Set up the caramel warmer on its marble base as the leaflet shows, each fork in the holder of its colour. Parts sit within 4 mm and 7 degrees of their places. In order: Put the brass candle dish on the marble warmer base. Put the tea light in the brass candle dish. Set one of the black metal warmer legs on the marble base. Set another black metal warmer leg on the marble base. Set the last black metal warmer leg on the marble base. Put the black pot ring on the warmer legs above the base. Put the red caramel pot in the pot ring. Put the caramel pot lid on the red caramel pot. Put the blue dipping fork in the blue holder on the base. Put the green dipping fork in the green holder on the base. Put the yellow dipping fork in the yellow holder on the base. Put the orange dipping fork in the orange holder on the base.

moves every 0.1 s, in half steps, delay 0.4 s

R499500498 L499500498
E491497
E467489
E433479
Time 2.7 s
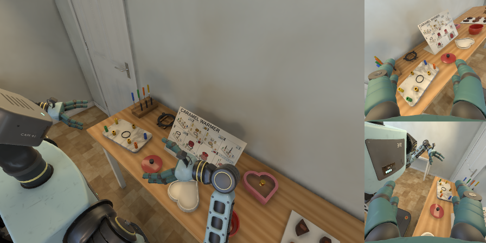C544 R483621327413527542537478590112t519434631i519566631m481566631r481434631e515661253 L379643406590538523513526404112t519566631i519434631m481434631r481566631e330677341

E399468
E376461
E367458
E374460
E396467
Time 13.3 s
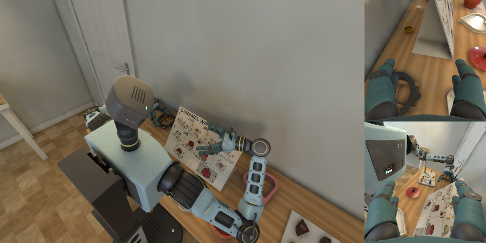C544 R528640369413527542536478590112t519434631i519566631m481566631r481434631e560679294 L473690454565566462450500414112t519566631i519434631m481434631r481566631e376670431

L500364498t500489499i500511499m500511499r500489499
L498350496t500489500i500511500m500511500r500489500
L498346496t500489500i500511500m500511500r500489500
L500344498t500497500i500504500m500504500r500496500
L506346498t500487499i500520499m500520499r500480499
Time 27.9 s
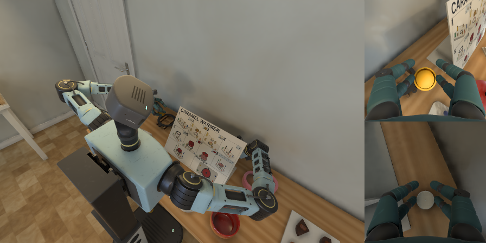C544 R585713404473584547587500550024t519479631i519519630m481526632r481475631e572657307 L473672453576565500500500400039t519528631i519473631m481471631r481529631e361623425

Rm500494499r500505499 E659518
Rm500494498r500506499 Lm500526492r500474492 E663519
E658518
Rm500494498 E644517
Rm500493498r500507498 E621514
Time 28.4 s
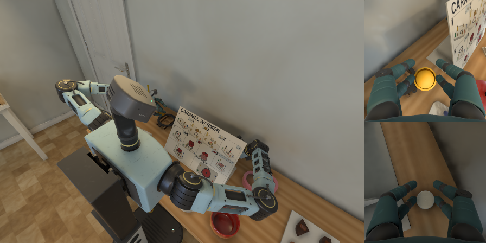C544 R585713404473584547587500550029t519477631i519523631m481525632r481475632e572657307 L473672453576565500500500400039t519528631i519473631m481471631r481529631e361623425

E592511
Rr500508498 Lm500527491 E559507
Rm500492498 Lr500473491
hold
Rm500491498r500508498
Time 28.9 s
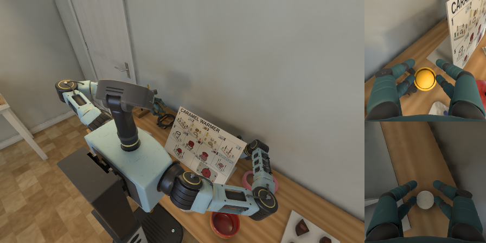C544 R585713404473584547587500550029t519477631i519523631m481525631r481475632e572657307 L473672453576565500500500400039t519528631i519473631m481471631r481529631e361623425

Rr500509498
hold
Rm500490498 Lm500528491r500472491
Rr500510498
R498474498
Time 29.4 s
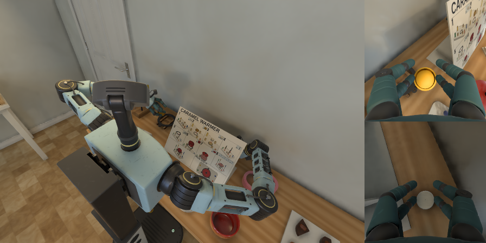C544 R585713404473584547587500550029t519477631i519523631m481525631r481475631e572657307 L473672453576565500500500400039t519528631i519473631m481471631r481529631e361623425

R496440500r500510497
R494404504m500489497r500511497 Lm500528490
R488380510
R481366513 Lm500529490r500471490
R475358517m500488497r500511497e509454518
R473354519500500500500
R471352521
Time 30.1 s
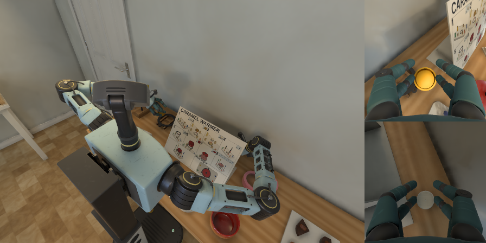C544 R584704405473584547587500550029t519477631i519523631m481525631r481476631e573655306 L473672453576565500500500400039t519528631i519473631m481471631r481529631e361623425

R471352521r500512497
R471354523m500487496
R471354521
R471354521 Lm500530490r500470490
R461358519m500486496r500513496
